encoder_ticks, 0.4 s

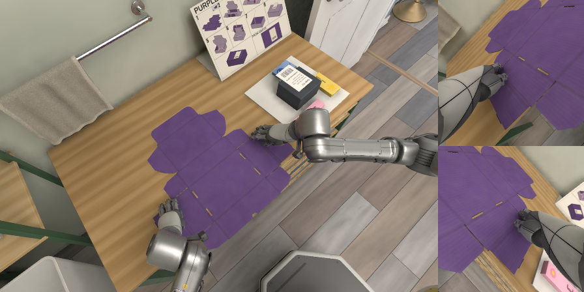R joints 24 38 -38 116 31 -84 37, 572 -202 811, -18 -5 -98, 94 28 -18, 38, tips 30 105 101, 29 154 104, 5 163 113, -19 156 106. L joints 26 47 -44 118 34 -79 45, 564 227 811, -19 5 -98, -95 23 19, 38, tips 31 -105 101, 29 -155 104, 5 -164 111, -19 -156 105. Torso joints 734. Base. Camera 365 145 1627, 40 -21 -89, -62 -78 -9
2324,2483,1614,3364,2397,1096,2467,38,30,105,101,29,154,104,5,163,113,-19,156,106,2348,2581,1546,3387,2433,1151,2561,38,31,-105,101,29,-155,104,5,-164,111,-19,-156,105,734,0,0,2048

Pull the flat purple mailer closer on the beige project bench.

2274,2515,1625,3431,2402,1076,2477,36,31,105,101,29,154,104,4,161,115,-19,156,105,2316,2578,1531,3457,2401,1111,2600,38,31,-105,101,29,-155,105,6,-164,113,-19,-156,105,734,0,0,2048
